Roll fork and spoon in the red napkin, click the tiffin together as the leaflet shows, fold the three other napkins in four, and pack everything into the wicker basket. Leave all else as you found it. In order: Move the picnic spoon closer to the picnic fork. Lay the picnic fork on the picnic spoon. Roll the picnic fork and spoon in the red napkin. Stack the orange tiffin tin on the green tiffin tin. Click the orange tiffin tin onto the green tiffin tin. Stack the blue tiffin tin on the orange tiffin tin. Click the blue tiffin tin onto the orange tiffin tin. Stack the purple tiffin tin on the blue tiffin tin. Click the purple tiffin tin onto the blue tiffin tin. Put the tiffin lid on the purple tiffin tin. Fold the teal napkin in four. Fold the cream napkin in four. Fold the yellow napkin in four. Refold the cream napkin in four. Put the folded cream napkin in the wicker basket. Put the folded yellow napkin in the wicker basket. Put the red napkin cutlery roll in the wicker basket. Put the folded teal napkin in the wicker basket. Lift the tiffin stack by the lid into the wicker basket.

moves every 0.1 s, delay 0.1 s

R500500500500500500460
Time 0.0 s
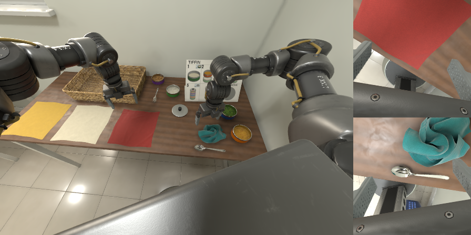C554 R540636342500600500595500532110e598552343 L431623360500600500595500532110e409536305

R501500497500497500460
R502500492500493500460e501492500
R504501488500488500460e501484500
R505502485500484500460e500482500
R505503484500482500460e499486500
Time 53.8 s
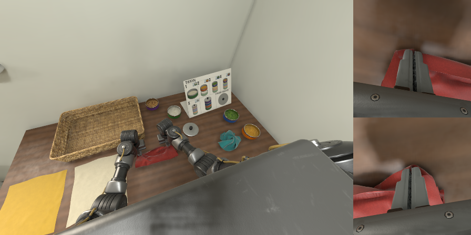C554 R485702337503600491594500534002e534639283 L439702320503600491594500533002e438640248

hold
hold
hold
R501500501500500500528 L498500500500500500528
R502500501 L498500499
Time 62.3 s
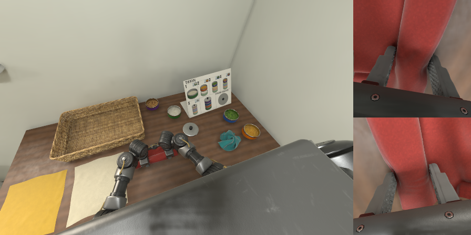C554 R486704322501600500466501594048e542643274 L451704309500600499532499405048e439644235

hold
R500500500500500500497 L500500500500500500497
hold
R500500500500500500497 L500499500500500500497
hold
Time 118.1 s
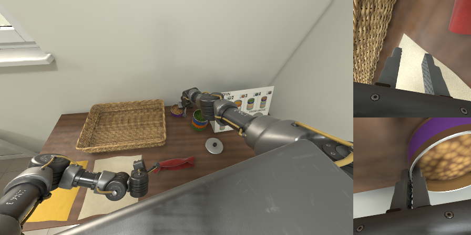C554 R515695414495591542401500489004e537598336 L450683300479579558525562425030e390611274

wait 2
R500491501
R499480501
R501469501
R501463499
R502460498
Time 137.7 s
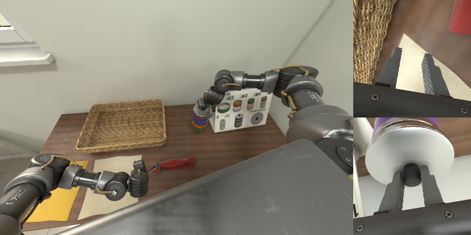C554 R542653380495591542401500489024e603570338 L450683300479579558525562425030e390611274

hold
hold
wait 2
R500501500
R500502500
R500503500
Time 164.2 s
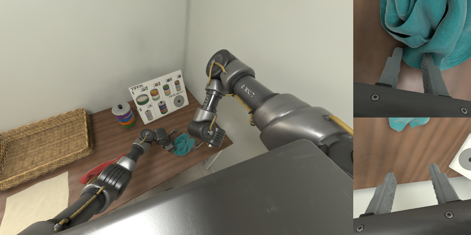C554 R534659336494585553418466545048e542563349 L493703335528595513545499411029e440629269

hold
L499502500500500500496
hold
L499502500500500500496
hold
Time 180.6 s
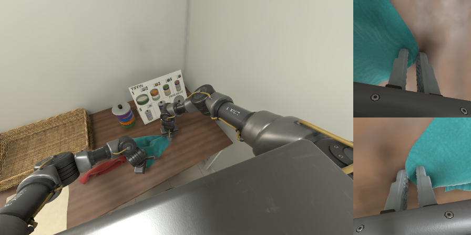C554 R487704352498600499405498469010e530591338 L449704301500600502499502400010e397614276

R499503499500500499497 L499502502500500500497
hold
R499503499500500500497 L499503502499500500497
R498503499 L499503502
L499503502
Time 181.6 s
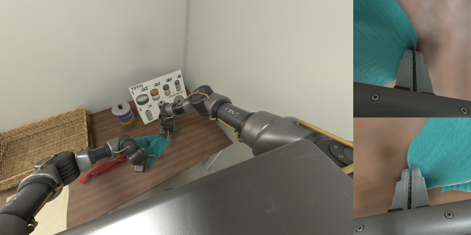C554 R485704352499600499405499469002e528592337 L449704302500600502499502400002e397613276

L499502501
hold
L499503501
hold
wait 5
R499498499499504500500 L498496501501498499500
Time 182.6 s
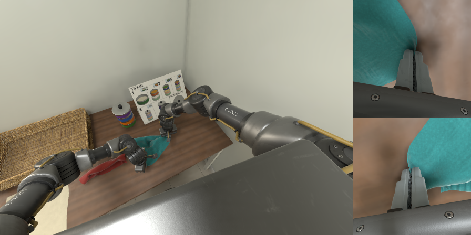C554 R485704352498600500405498469002e528592337 L449704302500600502499502400002e397613277

R499492500499507501500 L497490503502497498500
R499485501500509502500 L496483504503496497500
R500482501500511502500 L496479504503495497500
R500481500499513501500 L495477505504494497500
R500482500499513501500 L494478506504494496500
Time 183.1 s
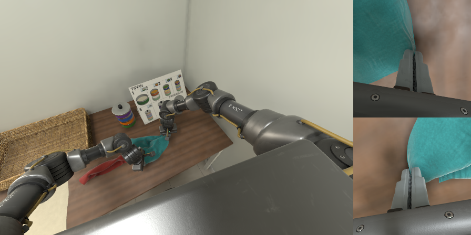C554 R485698351496600500402496482002e533588339 L448697303503600506505506400002e392611275

R499482502500513502500 L492479508505494497500
R499483503501512503500 L491479510506494498500
R499484502501512504500 L491480511506495498500
R499484502501512505500 L491481511505495498500
R498484503501512505500 L490481513505494498500
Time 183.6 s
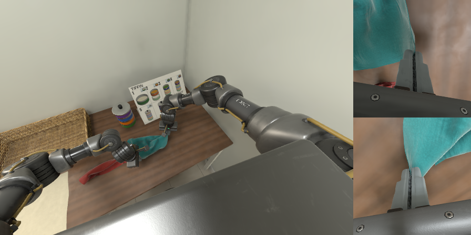C554 R485689352492600501400492505002e540584343 L444686308507598516516515402002e384606272

R498485504501511505500 L489482513506494499500
R498487504502511505500 L489483514506494499500
R498487504502511505500 L489483514506495499500
R498486505501512505500 L490482514506495498500
R498485505501512505500 L490481513506494498500
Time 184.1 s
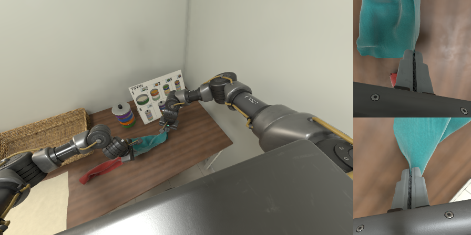C554 R484681354483598507405482526002e548582345 L438676316508596527527524407002e378601271

R497485504502511505500 L490482513505494499500
R498485505502512505500 L490481513505495499500
R498485505501512505500 L491480512506495499500
R498484505501511505500e508493503 L492479510506495499500e491488499
R497482505502511505500 L492479510506495499500
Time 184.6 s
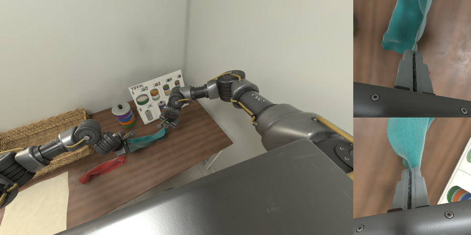C554 R482673357477596514415473546002e555580347 L433665323507592538537533413002e373597269

R497481504502512504500 L492479510506496499500
R498479504503512504500 L493478509505496499500
R498478505504511505500 L493477509505496500500e493483505
R498476505504510505500 L493478510505496500500e493478507
R498474505505511504500 L494478510506496500500e493481505
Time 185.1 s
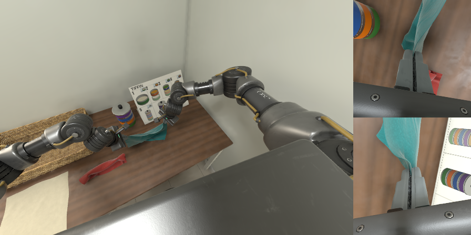C554 R481662360472593525430463561002e559576348 L429654328505588548544541420002e369590270

R497472505505511504500 L494478508505496499500e495485503
R497471504505511504500 L494477508505496499500e494483504
R497469505505511504500 L494477508505496500500e495477507
R497468505505511504500 L494477508506496500500e497472508
R498467505505510503500e487476504 L495477508506496500500e496473507
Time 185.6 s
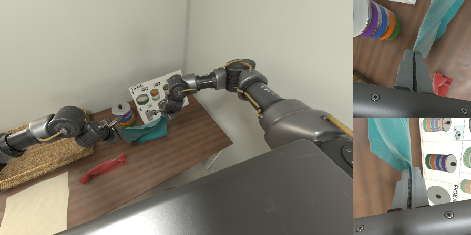C554 R480647363471588539447452570002e558570350 L425641333502582557550548428002e366579273

R498467504505510503500e483466504 L495477507505497500500e497478505
R498472504504509503500e483464502 L496481505504497499500e499484503
R498480502503507502500e487470501 L497487503503498499500e499486503
R499489501e492483500 L499493502e500492502
Re497495501 L500497501
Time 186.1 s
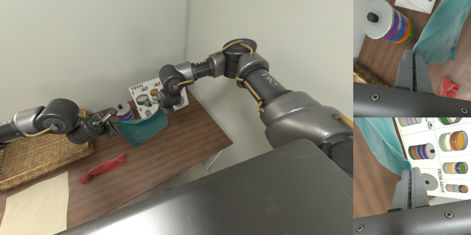C554 R479631365474582550462443573002e551554351 L423630336499577564555554436002e364568276

hold
hold
hold
hold
hold
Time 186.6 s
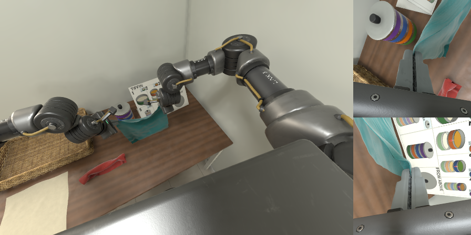C554 R478630365474582551463443573002e549552351 L423630336499577564555554436002e364567275

R500500499
hold
L500500500500499500500
hold
hold
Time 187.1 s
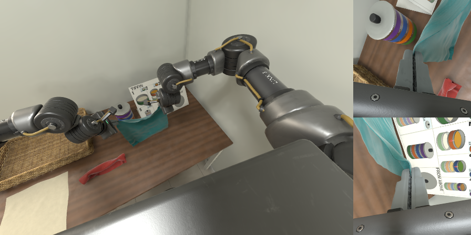C554 R478630365474582551463443573002e549552351 L423630336499577564555554436002e364567276

hold
hold
hold
hold
hold
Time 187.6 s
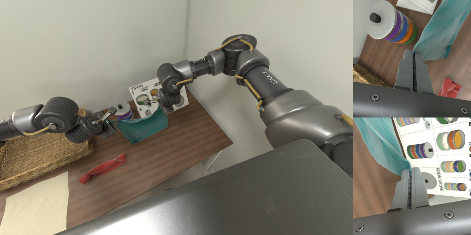C554 R478630365474582551463443573002e550552351 L423630336499577564555554436002e364567276

hold
hold
hold
hold
hold
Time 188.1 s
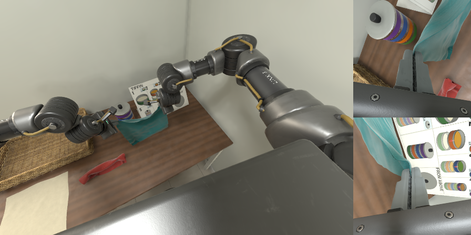C554 R478630365474582551463443573002e550552351 L423630336499577564555554436002e364567276

hold
hold
hold
hold
R504507498498500500500 L501507496498501499500
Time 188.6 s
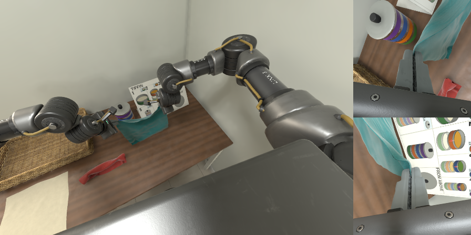C554 R478630365474582551463443573002e550552351 L423630336499577564555554436002e364567276

R507515496496500499500 L502514493497502498500
R510521493495500497500 L503520490496502498500
R512523491495500497500 L505524486495502498500
R512524487 L506524484
R511522485 L508522483499500499500
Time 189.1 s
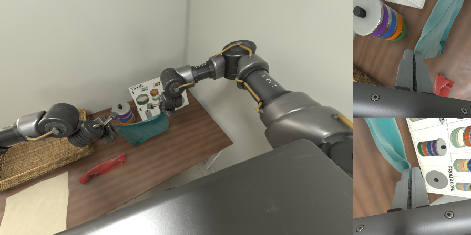C554 R482638362477586545461450577002e552557351 L424638332503581559555548432002e363572273

R510521482e500513498 L509520482
R509519480 L510519481
R508519479 L510519481
R508520480 L510519481
R509520480499500499500 L510519482500501500500
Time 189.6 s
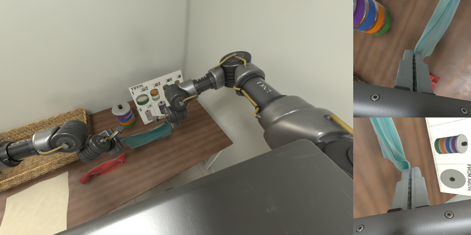C554 R487650352477587544461450577002e553566350 L429649322503581558555547431002e364583270

R510520480498500499500 L511520482499501500500
R510519480498500499500 L510519480498501499500e503514492
R511519479498500499500 L511518480
R511519479498500499500 L511518480498501499500
R510519480497500499500 L510519480498501498500
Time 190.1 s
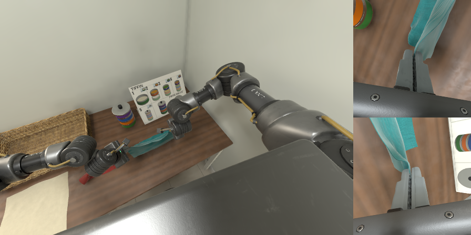C554 R493660341478588542460453579002e552575348 L434660312505582556555545429002e366592265

R509521482497500498500e499515495 L509520481498501498500
R507523486496500498500e500514494 L508521484497501498500
R502521495494500497500 L504520492495502497500
R499518504492500496500 L500519501493503496500
R495516510490500496500 L497517508492503496500
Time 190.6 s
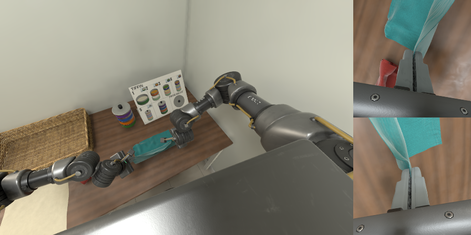C554 R497672334482592536458460582002e553583346 L438671304509586551554539426002e366601257

R493515513490500497500 L494516512492504496500
R492513515490500500500 L492515515492504496500
R492513515490500502500 L490514516491503495500
R492512517490499502500 L490513518491503496500
R492512518490499502500 L490512520493503496500
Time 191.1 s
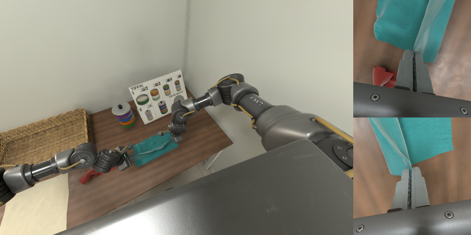C554 R493680340485597518457477587002e556584345 L435680310519591536552522417002e366598259

R492509516491500502500 L492510516495502497500
R494506512494500502500 L494507512496501498500e504495510
R497502506 L497503506
L499500501
R500499499500500500500
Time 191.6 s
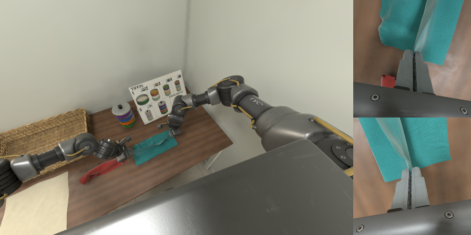C554 R490685347482598505457487589002e556585345 L431685318524593527550512414002e368596263

hold
hold
hold
hold
hold
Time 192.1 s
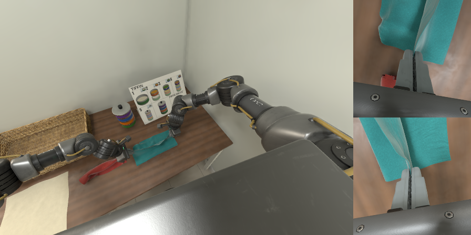C554 R489684347482598505457487589002e556585345 L431684318524593527550512414002e368596264

R499503504498500500500 L499503504498501499500
R498507509495499501500 L497507509496502498500
R496510513493499502500 L495510513494502497500
R495513516492499503500 L494512515494503497500
R495515516492499503500 L494513515493503497500
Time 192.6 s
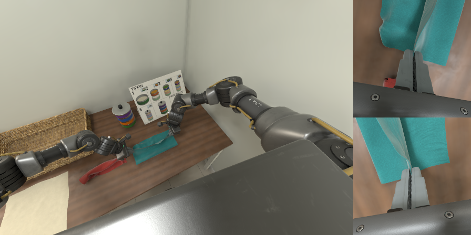C554 R488687351480598499456492590002e554587345 L430687321527594522548507413002e370596267

R495514514492499502500 L494514514493503497500
R496514513492498502500 L494515513493502497500
R496516513492498501500 L494516512494502497500
R496517512492498501500 L495515512494503497500
R496516510492499500500e449513479 L495515511494502497500
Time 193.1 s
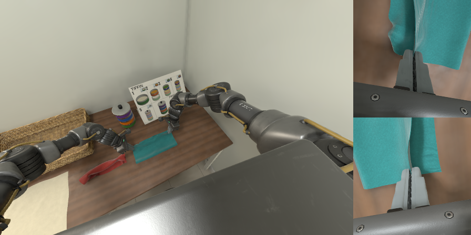C554 R486695359477596483453505588002e542592341 L427695329534594508543492410002e379598276

R498516509494500500500e451518472 L496513509495502498500
R498511509496499501500e461523469 L497510507497502498500
R497502506498499501500e478517478 L498505504
L500502501499500500500
R500500500500500500500
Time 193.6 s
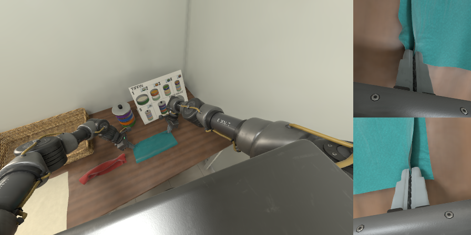C554 R484701363476593472451513586002e521601327 L425701333538592500540484410002e392599284

L500500500
hold
R500500500500500500520 L499500499500500500520
R500499501 L499500500
R500499502501500500500e504496505 L499499501501499501500
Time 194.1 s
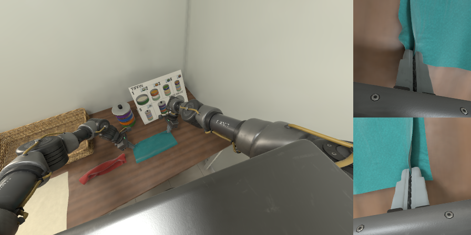C554 R484701363476593472451513586002e521601327 L425701333538593500540483410006e392599284

R500500503502501501500e506494507 L499499503502499501500
R499499504502501501500e507494507 L498500503
R499499504502501501500 L498500503501500500500
R499499504502501501500 L498499503502500501500
R499499505503502502500 L496497504503499502500
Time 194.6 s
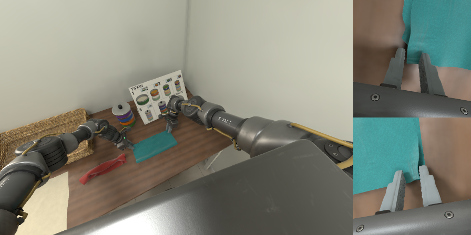C554 R483701365474593475452510587022e523599330 L424701334537593502541486410022e391599284

R498496508506502503500 L494494507505498503500
R499494506507502502500 L495491507505497504500
R499490505507502502500e532491517 L497489504505497504500
R499486504507502502500e534493515 L499486502505498505500
R500482503508502501500e535493514 L499484501505498506500
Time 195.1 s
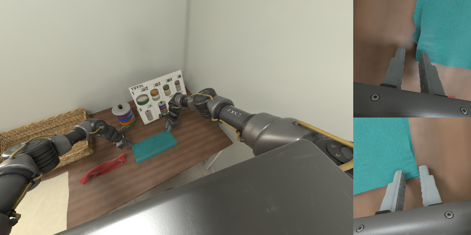C554 R483699368470594486455499589022e534595337 L422698337532594511544495411022e385598281

R500480501508502500500e532490511 L500483501504498506500
R501479499508503500500 L500482501504498505500
R500485498505502500500 L499486501503499504500
R500494499 L500494500
L500499500
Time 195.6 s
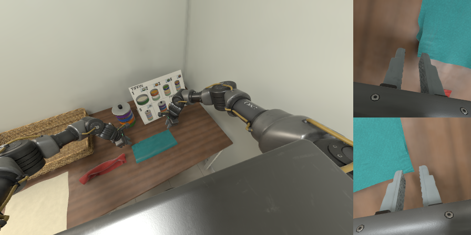C554 R483689368469595500459487590022e549590343 L421689338521596519547507412022e378594278

hold
R500500499500500500510 L500500500500500500510
R499499494500503500500 L500499500499496500500
R498497488500508501500 L501498499499492499500
R495497482501512502500 L501498499499487499500
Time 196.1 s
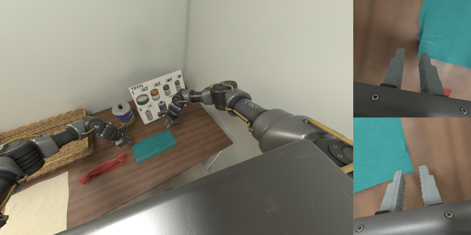C554 R483689367469595500460487591029e551590343 L421689338521596519549507413026e379594278

R492496478501516502500 L501497499498484499500
R490495475500518502500 L501496500498482499500
R490494475500518502500 L501496499498482499500
R488495475501518502500 L501496499498482498500e499501498
R486495475501518502500 L501496499499481498500e499501499
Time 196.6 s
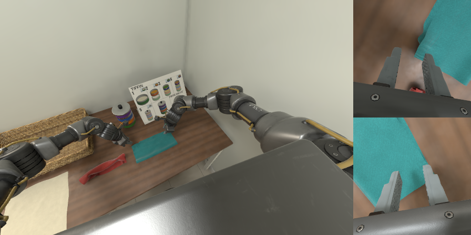C554 R478686356468594510489485598032e557595341 L422687338517596521572503431032e378596276

R485496475501518502500 L501496500499481499500
R485496476500518502500e487511493 L501497499498482499500
R483496475500518503500e483511492 L501496499498482499500
R483496476501518502500 L501496499498482499500
R481496476501518503500 L501497499498482498500
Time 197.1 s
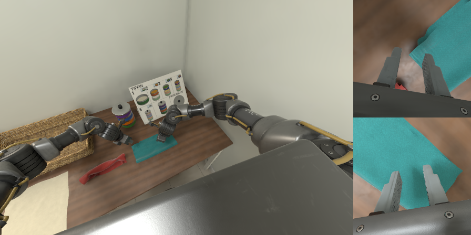C554 R469684341470592524526484595032e549603336 L422685337511597523593499463032e379597275

R480496476501518504500 L501497499498482498500
R478496475500518504500 L501496499498481499500
R476496477500517505500 L501496499498482499500
R475496477501517505500 L502496499498482499500
R475496476501518505500e468514475 L502496499498482499500
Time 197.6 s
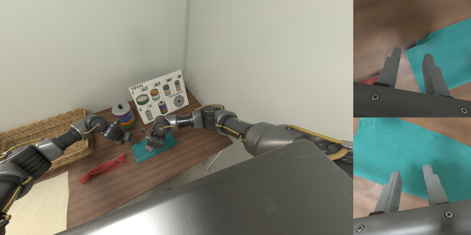C554 R458682329472590534557487581032e536612325 L423683337505597523600495497032e381599276

R472496476501518505500 L502496499498481499500
R471497477501517505500 L500497498498482499500
R470497477501517504500 L501497498498482499500
R470496478501517504500 L501496498498482499500
R473497481501515504500 L501496499499484499500
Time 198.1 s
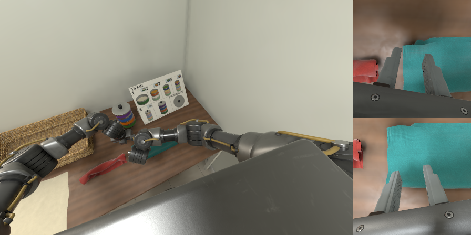C554 R444680317477587543579491560032e521617312 L424681336500598520596494528032e384601277

R479498486501511504500 L500498499499488499500
R487498491500507502500 L502499500499493500500
hold
hold
L500500500500500500500
